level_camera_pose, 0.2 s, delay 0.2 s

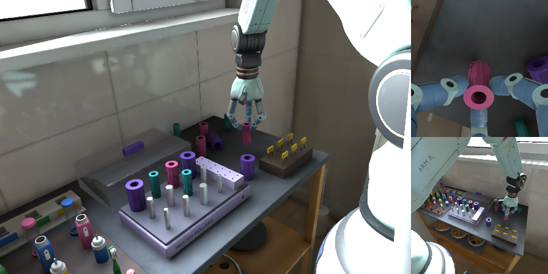R 103 419 875, 0 100 0, -72 0 70, 24, tips 0 -21 145, 17 10 144, -17 9 145. Base. Camera 1272, -2 46 89, 100 5 0
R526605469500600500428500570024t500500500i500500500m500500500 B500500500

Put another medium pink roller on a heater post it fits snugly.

R518586458500600500428500570009t500511495i485491492m516492491
